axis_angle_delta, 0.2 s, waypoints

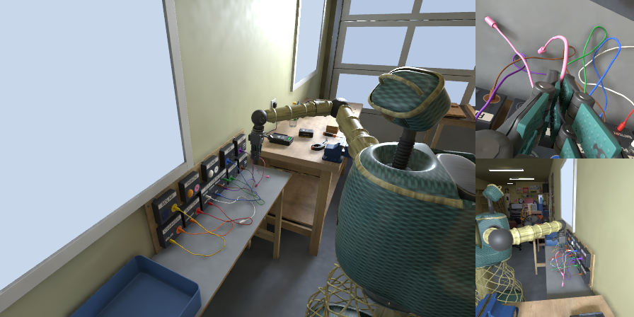R 629 -443 232, 7 6 -100, 12 99 7, 3. Base. Camera 325 843 942, 27 -84 -48, -96 -29 -2

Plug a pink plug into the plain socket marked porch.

position: 0.2 6.3 -4.0; rotation: -0.16 0.27 0.95 3.2; gripper: 0.0
base: 0.0 0.0 0.0
